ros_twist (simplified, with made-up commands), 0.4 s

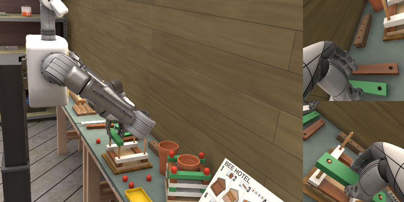R 373 8 169, -1 0 -100, 99 13 -1, 27, tips 15 30 134, 25 73 135, 7 73 135, -11 72 131. L 536 317 113, 0 0 -100, -70 71 0, 41, tips 14 -22 134, 25 -79 135, 7 -79 135, -11 -80 131. Camera -37 -1546 926, 34 88 -33, 94 -34 7

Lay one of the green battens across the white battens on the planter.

right_twist: {linear: {x: 0.001, y: -0.001, z: -0.059}, angular: {x: 0.00, y: 0.00, z: 0.00}}
right_gripper: {position: 0.012}
right_thumb: {thumb_x: 0.000, thumb_y: 0.000, thumb_z: 0.000}
right_index: {index_x: 0.000, index_y: 0.000, index_z: 0.000}
right_middle: {middle_x: 0.000, middle_y: 0.000, middle_z: 0.000}
right_ring: {ring_x: 0.000, ring_y: 0.000, ring_z: 0.000}
left_twist: {linear: {x: 0.000, y: 0.000, z: 0.000}, angular: {x: 0.00, y: 0.00, z: 0.00}}
left_gripper: {position: 0.041}
left_thumb: {thumb_x: 0.000, thumb_y: 0.000, thumb_z: 0.000}
left_index: {index_x: 0.000, index_y: 0.000, index_z: 0.000}
left_middle: {middle_x: 0.000, middle_y: 0.000, middle_z: 0.000}
left_ring: {ring_x: 0.000, ring_y: 0.000, ring_z: 0.000}
